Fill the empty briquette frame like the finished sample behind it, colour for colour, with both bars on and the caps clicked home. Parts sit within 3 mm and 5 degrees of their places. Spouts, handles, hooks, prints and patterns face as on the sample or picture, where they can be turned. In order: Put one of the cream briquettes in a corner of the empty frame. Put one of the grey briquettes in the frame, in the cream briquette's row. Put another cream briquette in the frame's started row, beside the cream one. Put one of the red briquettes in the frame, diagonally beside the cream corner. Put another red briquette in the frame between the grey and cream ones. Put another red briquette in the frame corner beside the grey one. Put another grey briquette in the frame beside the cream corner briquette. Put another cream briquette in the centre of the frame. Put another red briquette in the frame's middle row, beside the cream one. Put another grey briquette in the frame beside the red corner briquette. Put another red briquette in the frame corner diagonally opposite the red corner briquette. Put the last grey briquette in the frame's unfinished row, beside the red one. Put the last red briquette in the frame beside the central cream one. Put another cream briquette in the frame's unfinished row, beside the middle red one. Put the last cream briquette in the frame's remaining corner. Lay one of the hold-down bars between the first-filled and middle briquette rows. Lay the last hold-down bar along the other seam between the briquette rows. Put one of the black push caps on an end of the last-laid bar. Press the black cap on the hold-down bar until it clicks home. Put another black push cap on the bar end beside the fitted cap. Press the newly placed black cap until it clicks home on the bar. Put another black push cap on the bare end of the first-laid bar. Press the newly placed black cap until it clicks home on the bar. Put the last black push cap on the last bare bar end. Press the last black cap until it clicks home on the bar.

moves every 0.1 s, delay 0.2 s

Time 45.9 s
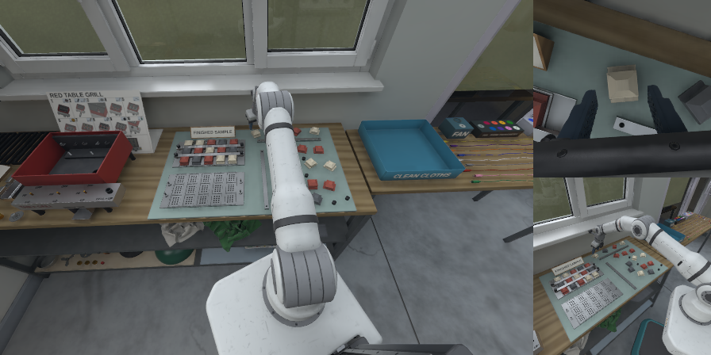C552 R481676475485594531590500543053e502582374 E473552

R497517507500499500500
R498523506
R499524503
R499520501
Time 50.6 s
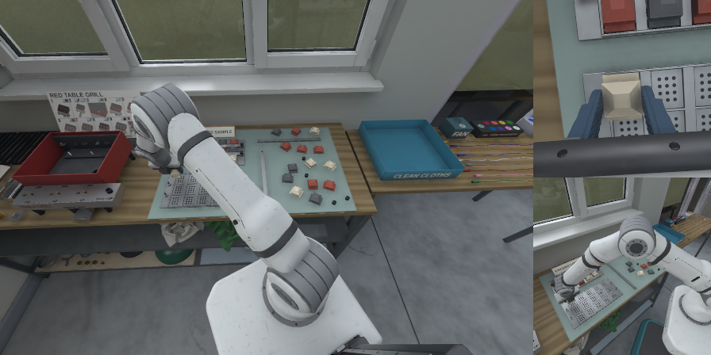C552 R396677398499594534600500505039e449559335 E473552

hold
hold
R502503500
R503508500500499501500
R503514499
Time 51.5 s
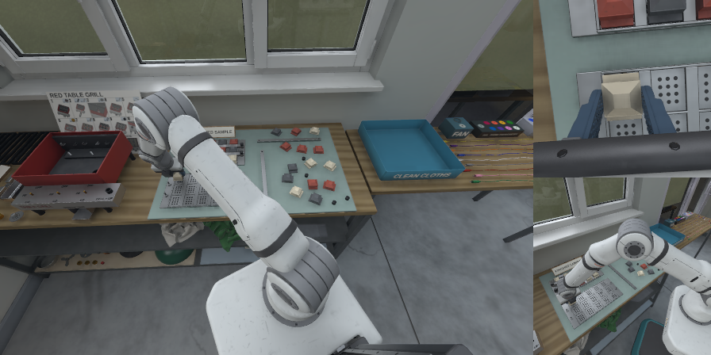C552 R397682398498594534600501505039e449561336 E473552

R500505500
R500502500
R500501500500500500510
R500500500500500500508
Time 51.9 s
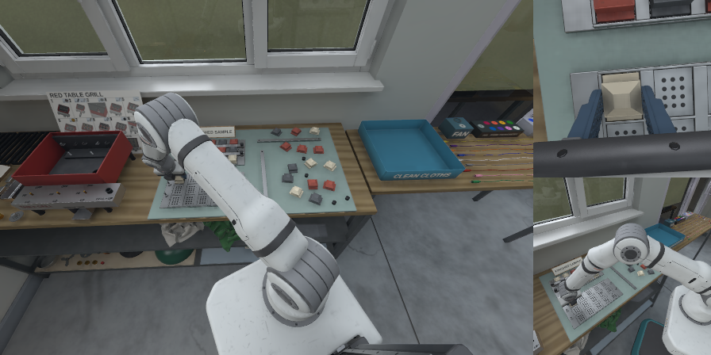C552 R397687398498594534600501505039e448565337 E473552

hold
hold
hold
hold
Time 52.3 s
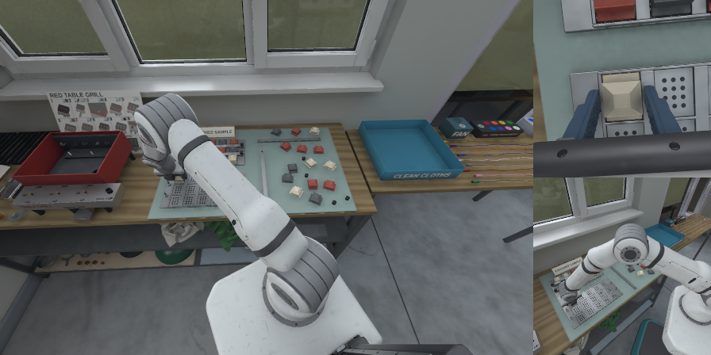C552 R397687398498594534600501505047e447565337 E473552

R500494500
R502488501
R510480506500502500500
R520477514500503499500
R533481524501505499500
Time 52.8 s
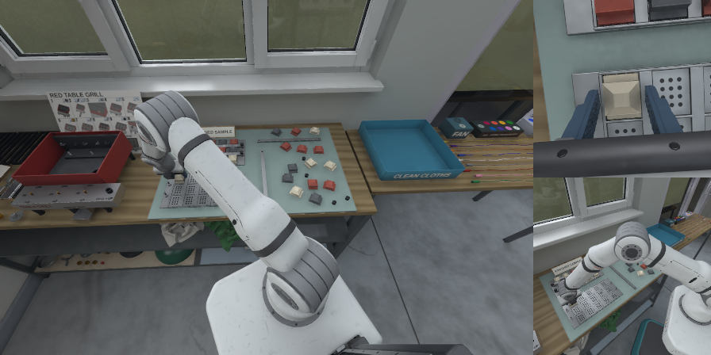C552 R399683399498594534600501504047e449562337 E473552

R542487531501507499500
R547492534500507500500
R548494535500507500500
R548496535501507499500
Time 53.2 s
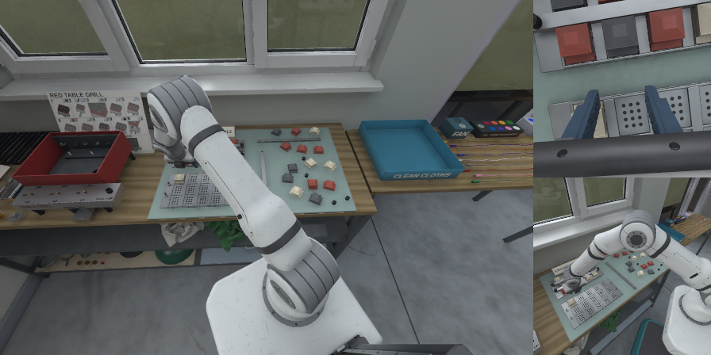C552 R414676411502594535600500496047e458557342 E473552

R548495534501508499500
R547495534501508499500
R548495535501507499500
R548496535501507499500
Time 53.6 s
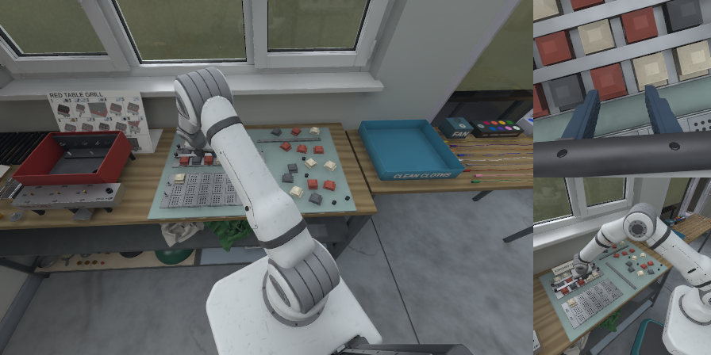C552 R434675425506593535599499485047e468556349 E473552

R548497534502507499500
R548498534502507499500
R547498534502507499500
R547499535502508500500
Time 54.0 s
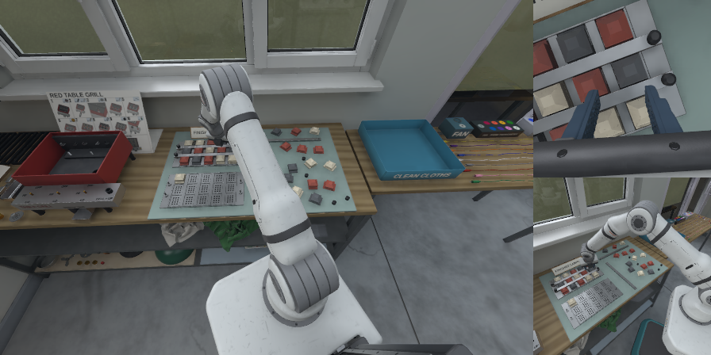C552 R453674440511593536597498476047e478558356 E473552

R548500535502508500500
R548502534501507499500
R548502535502507499500
R548503534502507499500
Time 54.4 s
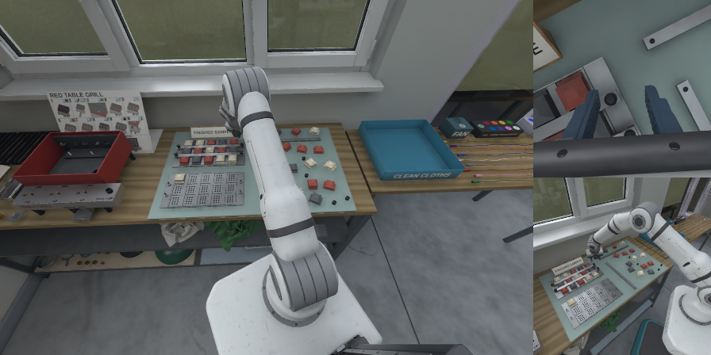C552 R473673455515592536594499466047e488564363 E473552

R548504534502507500500
R547505534502507500500
R546507534502507499500
R542506531502506499500
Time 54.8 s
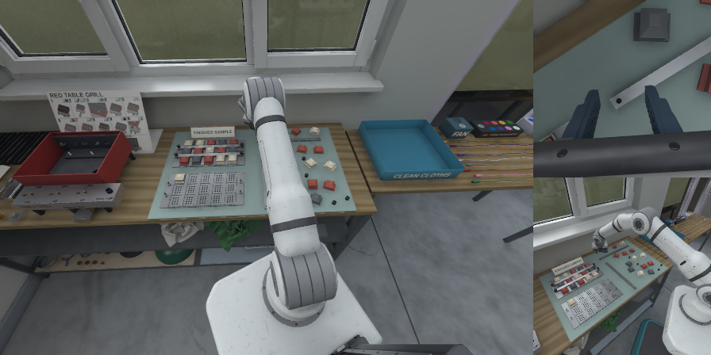C552 R490675467518591536590499457047e495570368 E473552

R536506526502506499500
R525503518502504500500
R515502511502502500500
R507500505
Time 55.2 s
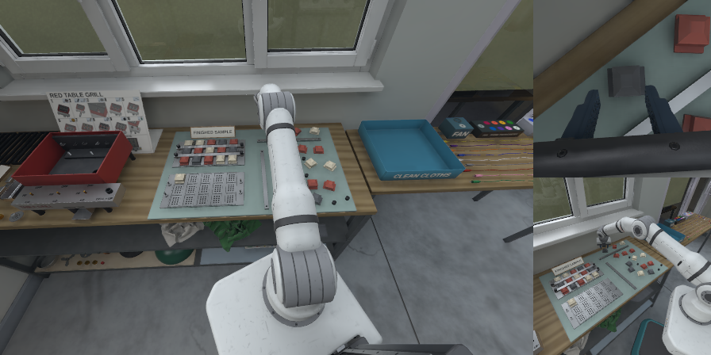C552 R506678479522590537586499449047e503583374 E473552

hold
R500500500
hold
R500500500
R499503501
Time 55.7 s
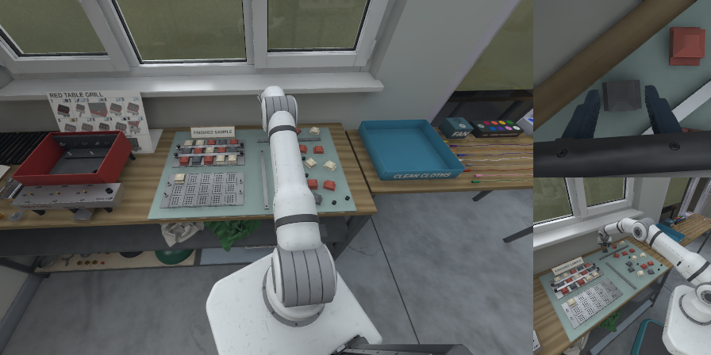C552 R509678481522590538586500449047e505586375 E473552

R499507501
R499514501
R500517501
R500518500
R500514500500501500500
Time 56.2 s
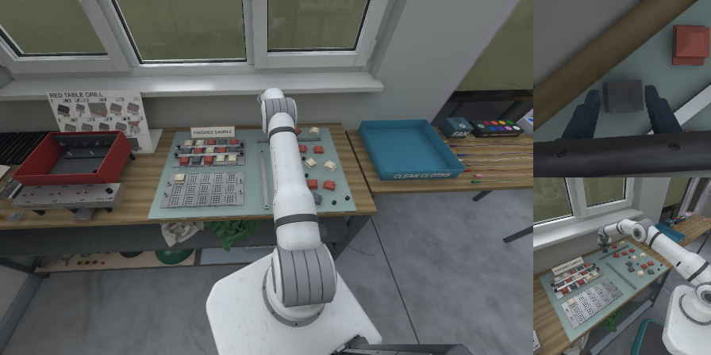C552 R509682482522590538586500449047e505591376 E473552

R500510499
R500506499
R500502500
R500500500
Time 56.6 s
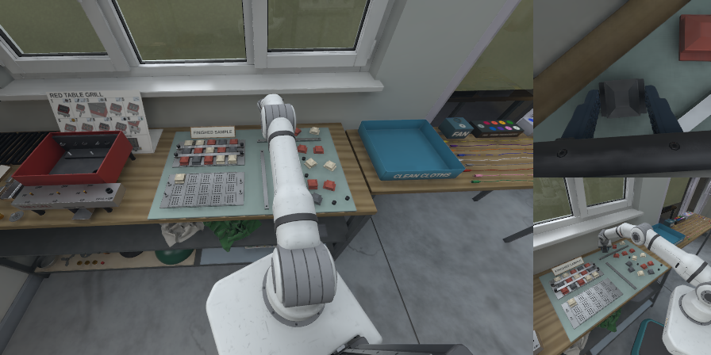C552 R509688482523590537585500448047e505594377 E473552

hold
R500499500500500500480
R500500500
hold
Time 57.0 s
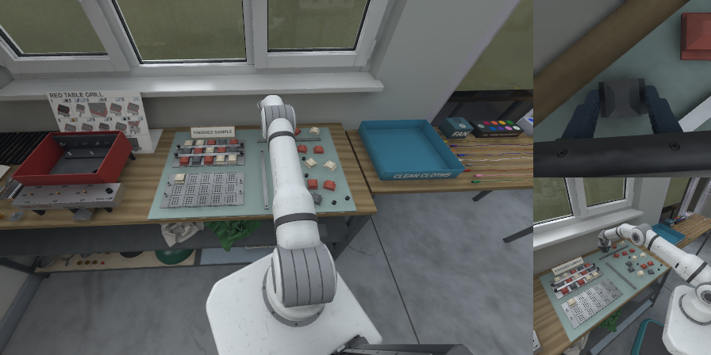C552 R509688482523590537585500448046e505595377 E473552

hold
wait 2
R500495500
R499488499
R497477496500501500500
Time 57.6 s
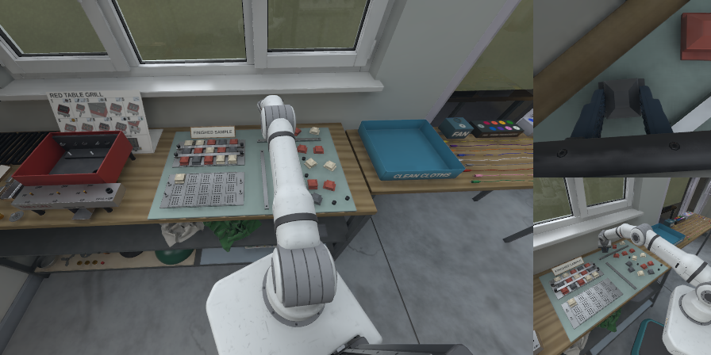C552 R509688482523590537585500448035e505594377 E473552

R492471490500503500500
R481473477499508501500
R471481465498512502500
R465488458498514502500
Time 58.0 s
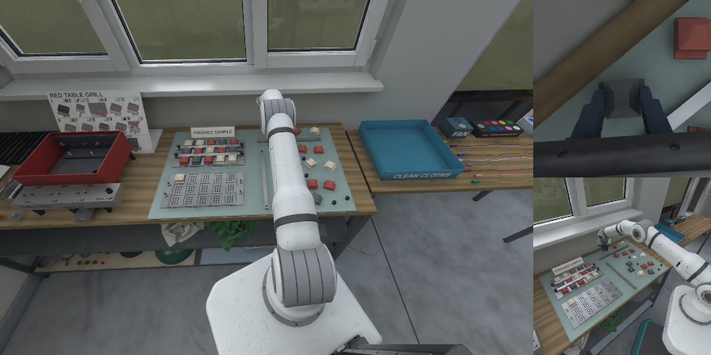C552 R506679479524590537584500446035e503583374 E473552

R464493457498515501500
R464495457498515501500
R464496457498515501500
R464496456499515501500
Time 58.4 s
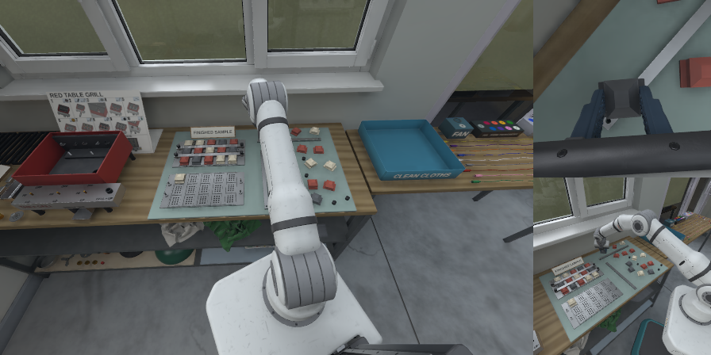C552 R494675464527591530573501432035e496573369 E473552

R464497456499515500500
R464498456499515500500
R464499457499515500500
R464499457499515500500
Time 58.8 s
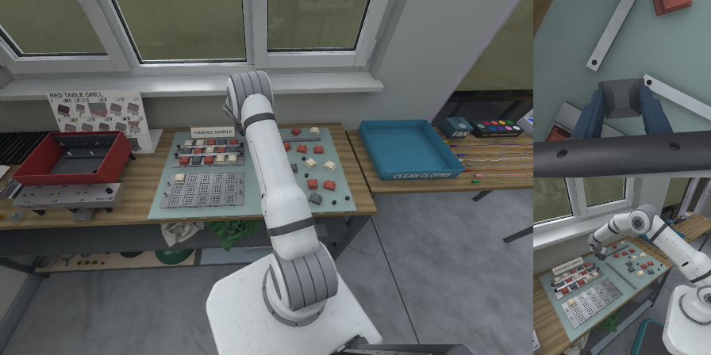C552 R478673444533592522555500416035e484563361 E473552

R463501456499515499500
R463502457500515499500
R464504457500516499500
R465505457500515498500
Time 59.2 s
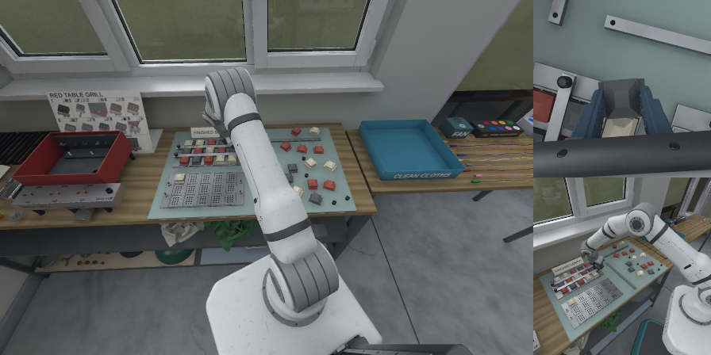C552 R463673426537592514536499407035e473560355 E473552

R465506458500514498500
R469506462501513498500
R474505468501511499500
R482503478500508499500
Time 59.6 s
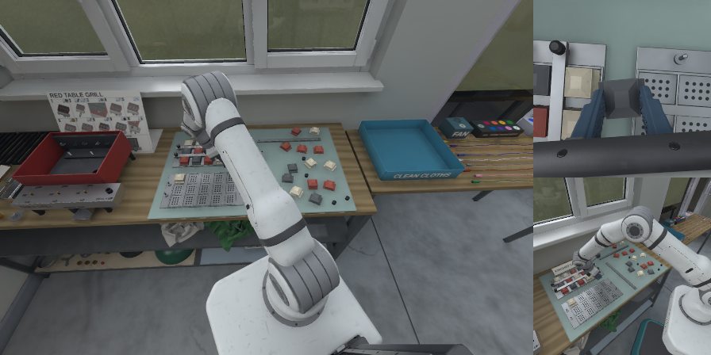C552 R450675410541591507518499402035e466560350 E473552

R489502487500505499500
R495501494
hold
hold
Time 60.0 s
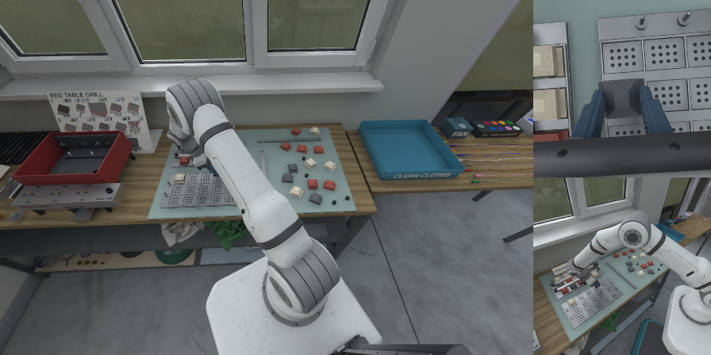C552 R442677400544590502505500400035e460561347 E473552

hold
hold
R500503500
R500508500
R500514500
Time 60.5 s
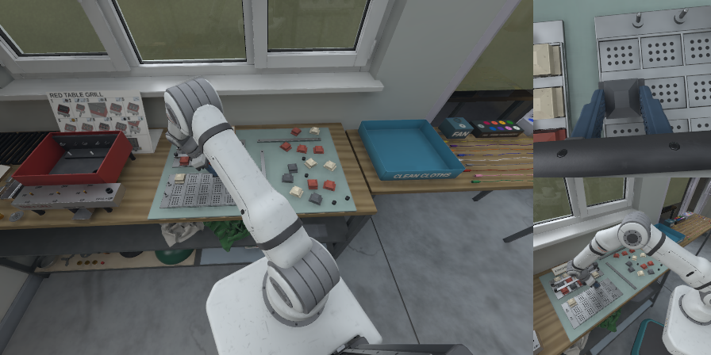C552 R442677400543590502505500400035e460561347 E473552

R500517500
R500516500500500501500
R500513500
R500509500
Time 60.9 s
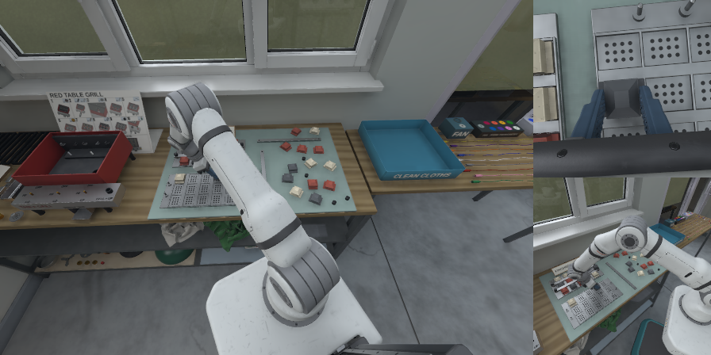C552 R441683400544590502505500400035e459565348 E473552

R500505500
hold
R500500500500500500510
R500500500500500500508
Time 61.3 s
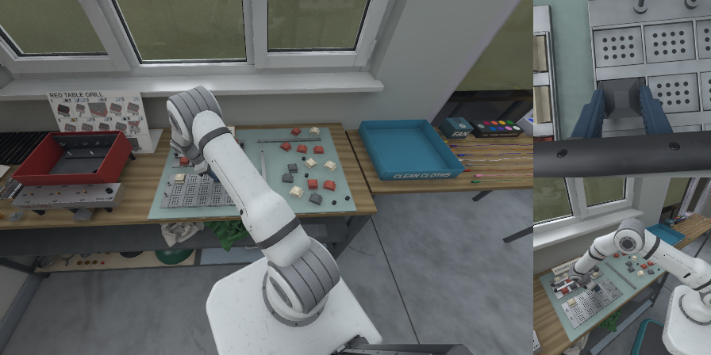C552 R441687400543590502505500400035e458567349 E473552

hold
hold
hold
hold
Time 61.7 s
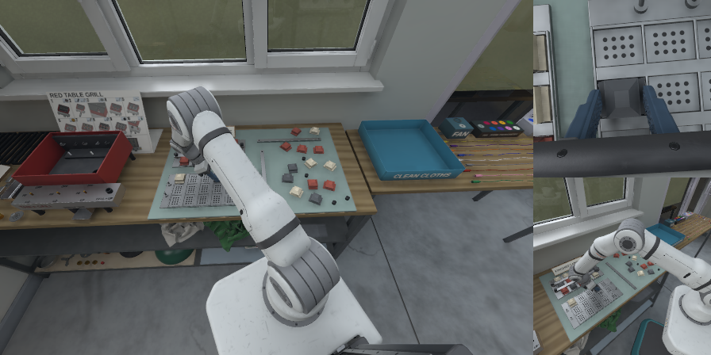C552 R441687400543590502505500400043e458568349 E473552

R500494500
R502488501
R509480506499498500500
R519477512499495501500
R532481521499491502500
R541487527499488502500
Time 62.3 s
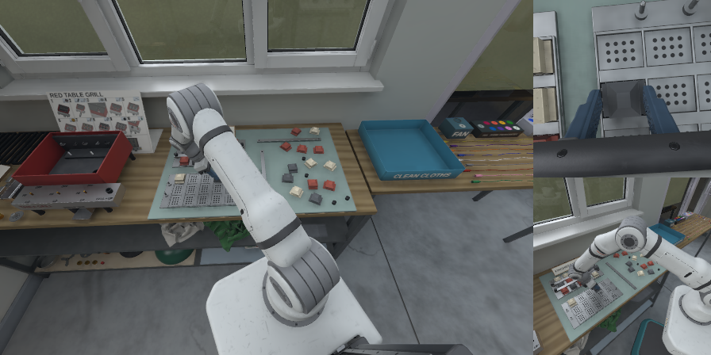C552 R444681402543590502507499400043e462562349 E473552

R547493531499487502500
R547495532499487502506
R548495532500487502500
R547495532500487502500
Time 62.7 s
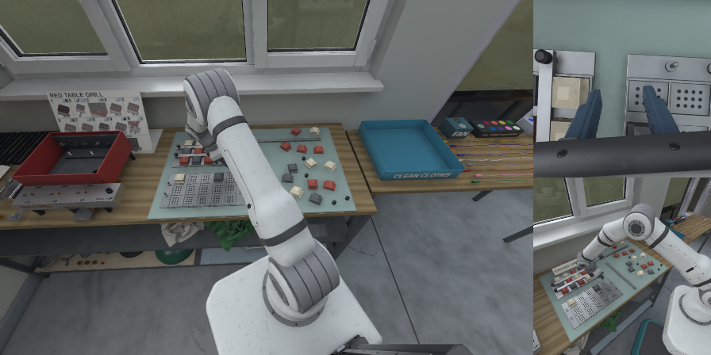C552 R458677411539592507521498402043e470558351 E473552

R547496532500486502500
R547496532500486501500
R548496532500487501500
R548496532500487501500
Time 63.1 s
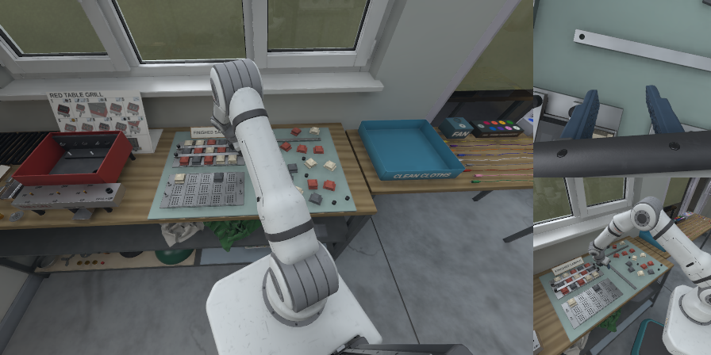C552 R480675427534593515542499409049e486555357 E473552

R547497532501486501500
R547498532501486500500
R547498531501487500500
R548499532501487500500
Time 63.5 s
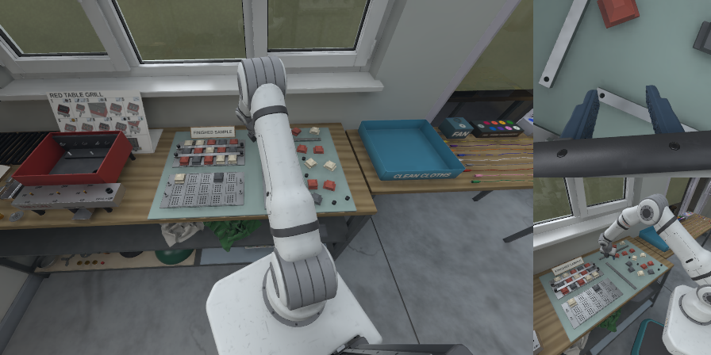C552 R499673440529593521559500419049e499556362 E473552

R548500532501486500500
R547501532501486500500
R547502532502487499500
R547503532502487499500
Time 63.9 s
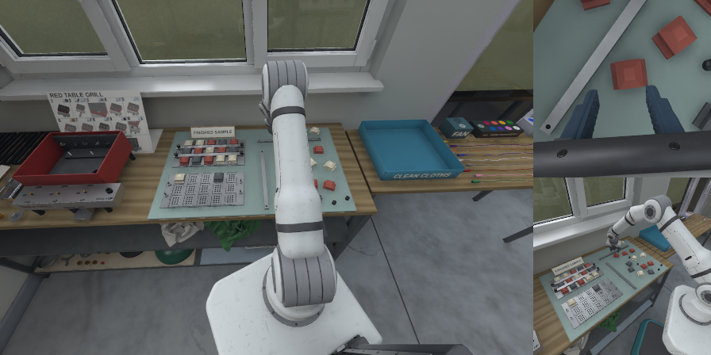C552 R519673454525593527573500432049e511561366 E473552

R547504531502486499500
R548505531502486499500
R548506532502487498500
R546506532503487498500
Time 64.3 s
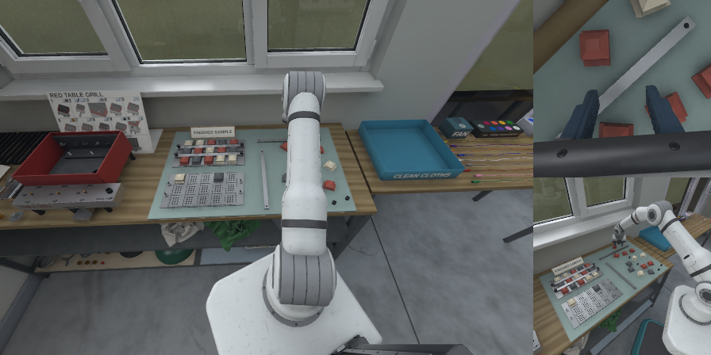C552 R538674467520592533585501447049e524571370 E473552

R541506528503488498500
R535505523502490498500
R525504516501493499500
R515502511501496499500
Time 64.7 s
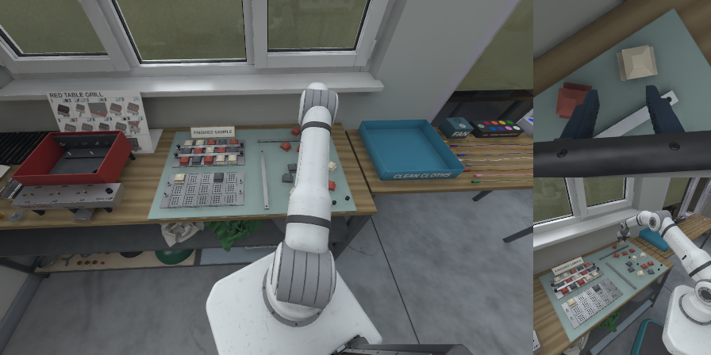C552 R554677478516591539592501461049e532582373 E473552

R507500505501498499500
hold
hold
R500503502
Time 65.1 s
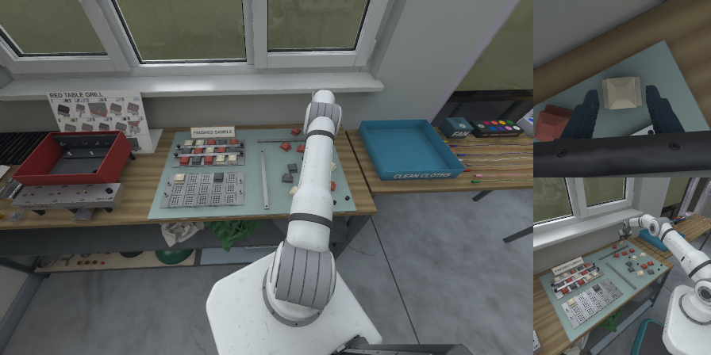C552 R562678483515590541595499468049e536591374 E473552

R500506504
R500514503
R500518502
R500519501
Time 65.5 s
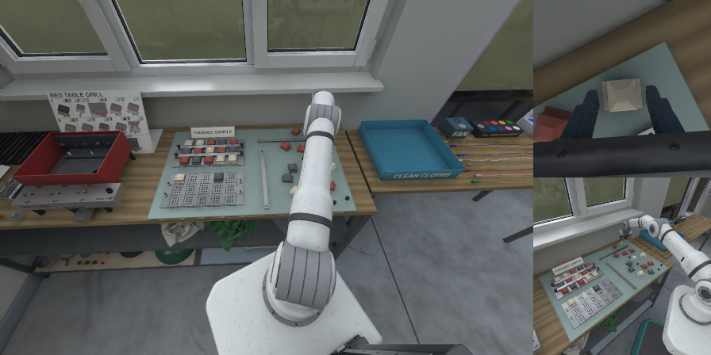C552 R562679484515590541595499468049e536593375 E473552

R500515500
R500510500
R500505500
R500503500
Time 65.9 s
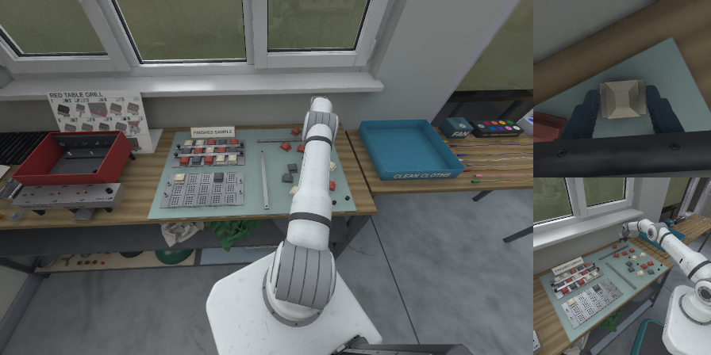C552 R562686485515590541595499468049e536600376 E473552

hold
hold
R500499500500500500478
hold
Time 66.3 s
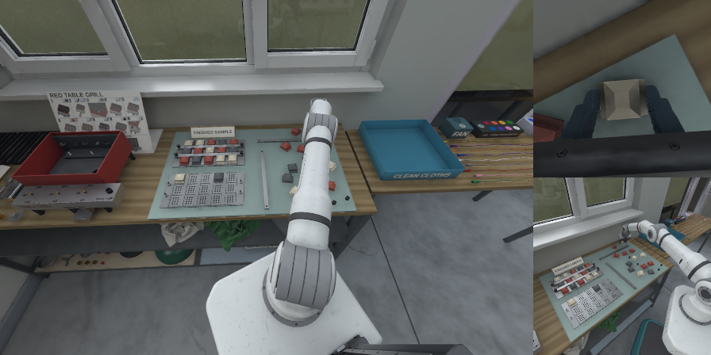C552 R562688485515590541595499468049e536601376 E473552

hold
hold
hold
hold
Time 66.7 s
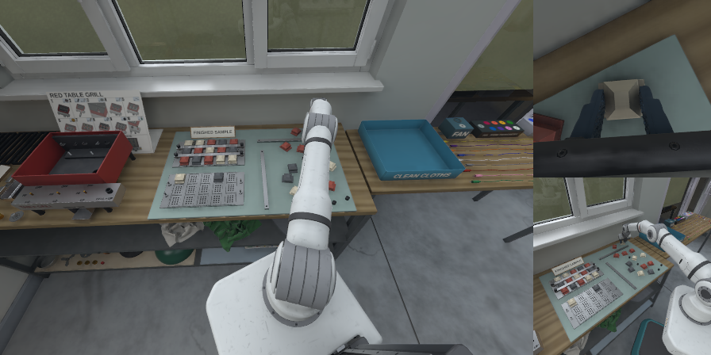C552 R562688485515590541595499468036e536601376 E473552

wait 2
R500495500
R499487499
R494476496500501501500
R485470492500503501500
R471474484499507501500
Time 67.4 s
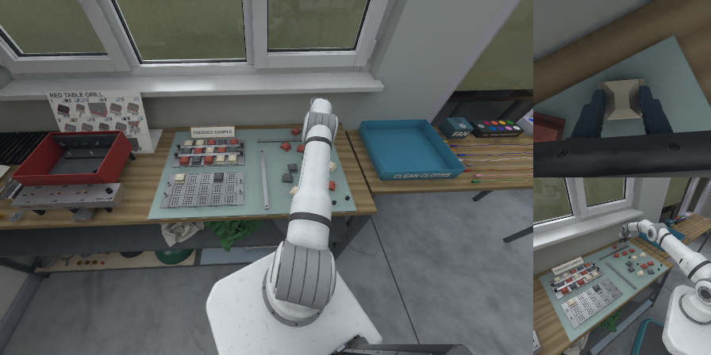C552 R562686484515590541595499468035e536599375 E473552

R458483476498510501500
R450490471498511501500
R448494470498511502500
R449496471498511502500
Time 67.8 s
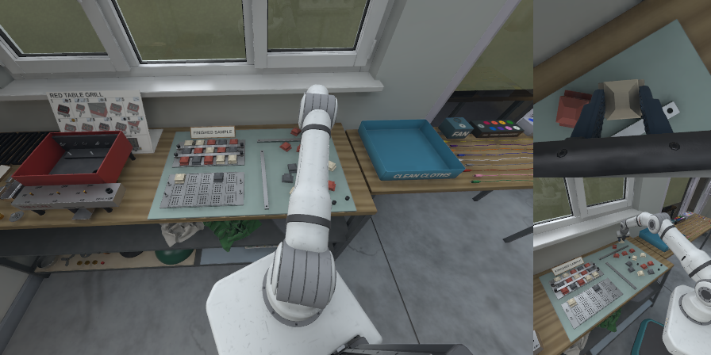C552 R548676477517591538591501458035e527577372 E473552

R449496472498512501500
R449496472498512501500
R449496471498512501500
R449496471498512501500
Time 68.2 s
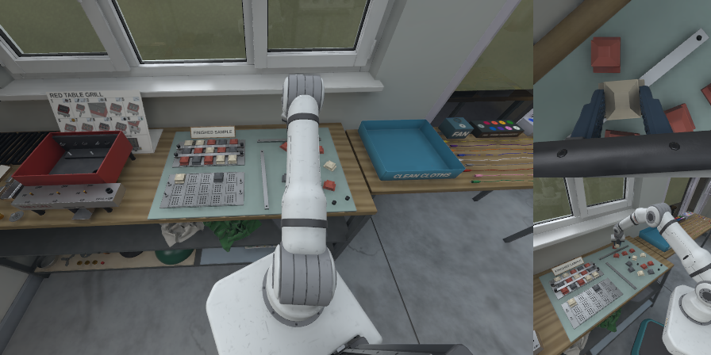C552 R527674465522592533583501444035e514566369 E473552

R449496471498512501500
R449496471499512501500
R450497471499512500500
R449497471499512500500
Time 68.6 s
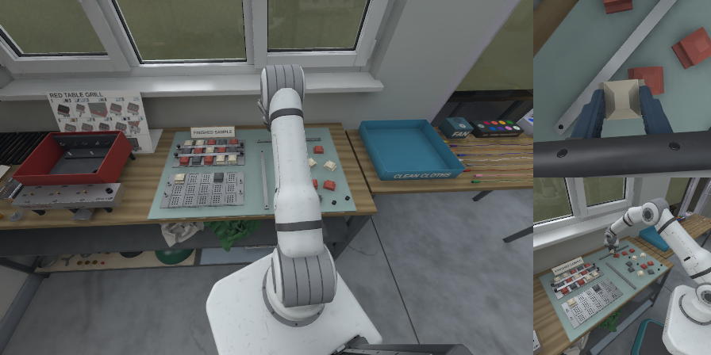C552 R506673453525593527572501430035e501560364 E473552

R449498471499511500500
R449498471499511500500
R449499471500512500500
R449500471500512499500
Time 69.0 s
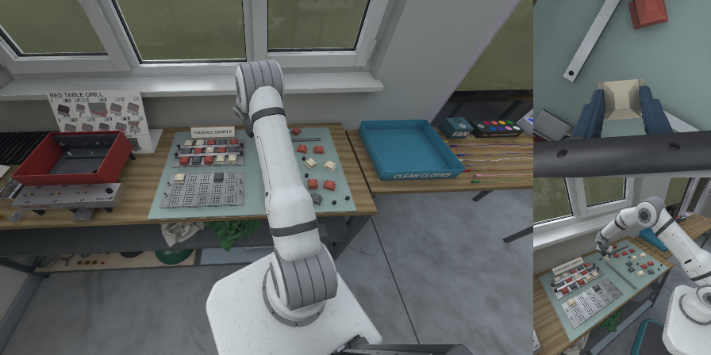C552 R486672440529593522559500420035e488557360 E473552

R449501471500512499500
R449501472499512499500
R449502472500512499500
R449502472500511499500
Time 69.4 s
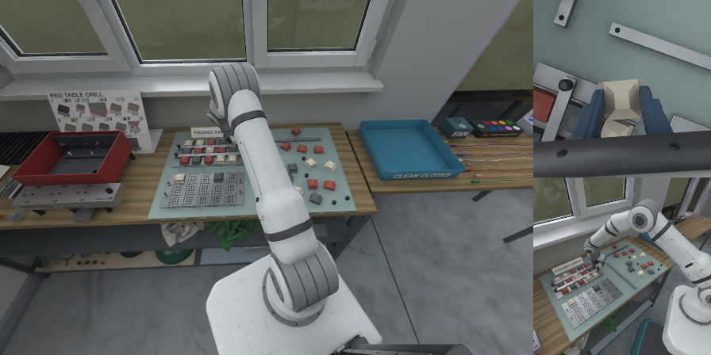C552 R464672428534593516545499410035e475559355 E473552

R450503471500511499500
R450504471500511499500
R449505471501512499500
R449506471501512498500
